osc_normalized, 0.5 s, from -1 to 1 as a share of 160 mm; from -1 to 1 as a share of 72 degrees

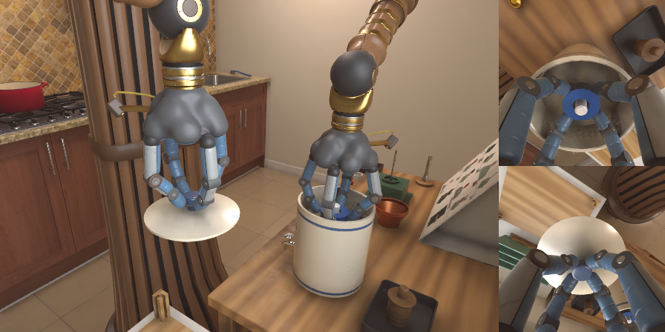R 503 -205 276, 0 0 -100, 0 100 0, 24, tips 0 -20 178, 21 1 178, 0 23 179, -23 2 179. L 582 96 175, 0 -1 -100, 93 36 0, 56, tips 0 36 178, 38 0 179, -3 -39 179, -37 2 179. Base. Camera 951 -454 545, -71 59 -39, 64 77 1

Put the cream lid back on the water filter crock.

[-0.002, 0.006, 0.002, 0.000, 0.000, 0.000, 0.90, 0.000, 0.000, 0.000, 0.000, 0.000, 0.000, 0.000, 0.000, 0.000, 0.000, 0.000, 0.000, 0.001, 0.004, 0.259, 0.000, -0.001, 0.005, 0.29, 0.000, 0.054, 0.005, 0.042, 0.001, 0.001, 0.003, -0.040, 0.003, -0.059, -0.007, 0.002, 0.000, 0.000, 0.000]
